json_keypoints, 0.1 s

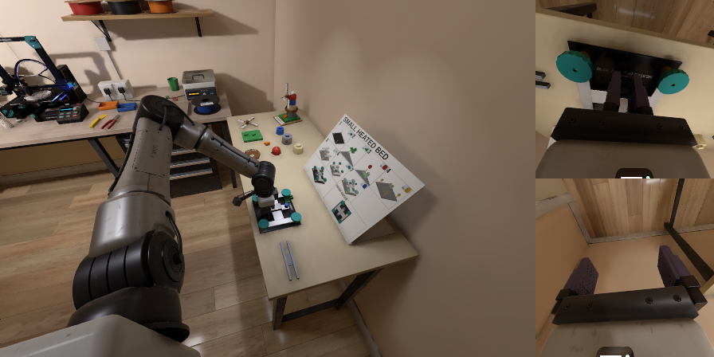R 351 -121 937, 0 0 -100, -1 100 0, 94. L 310 527 838, 0 0 -100, 6 100 0, 15. Base. Head 73 45. Camera 184 78 1461, 21 68 -70, 96 -29 0
{"right": {"points": [350.4, -121.0, 1057.4, 351.2, -178.5, 937.6, 350.0, -64.5, 937.2]}, "left": {"points": [309.7, 527.5, 957.6, 311.1, 544.5, 837.5, 309.0, 509.6, 837.7]}, "base": [0.0, 0.0, 0.000], "head": [1.272, 0.780]}

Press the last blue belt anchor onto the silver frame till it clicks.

{"right": {"points": [350.5, -120.6, 1057.4, 351.3, -178.0, 937.6, 350.1, -64.1, 937.2]}, "left": {"points": [310.4, 528.1, 958.6, 312.4, 552.7, 838.5, 309.5, 502.8, 838.7]}, "base": [-0.1, 0.0, 0.000]}
